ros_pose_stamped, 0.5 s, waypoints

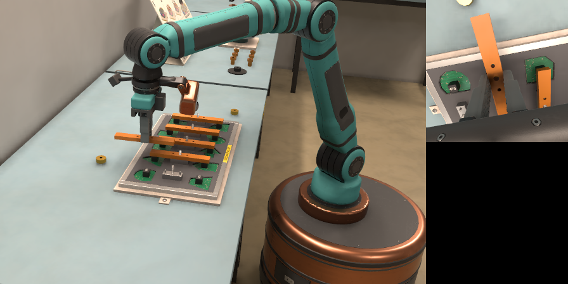R 674 534 80, 0 -1 -100, -5 -100 1, 19. Camera 462 1683 647, 4 -90 -44, -100 -7 6
pose: {position: {x: 0.6740, y: 0.5337, z: 0.0797}, orientation: {x: 1.000, y: -0.027, z: 0.001, w: 0.004}}
gripper: {position: 0.0191}

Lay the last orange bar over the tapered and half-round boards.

pose: {position: {x: 0.5967, y: 0.6216, z: 0.0856}, orientation: {x: 0.999, y: -0.045, z: 0.000, w: 0.003}}
gripper: {position: 0.0001}
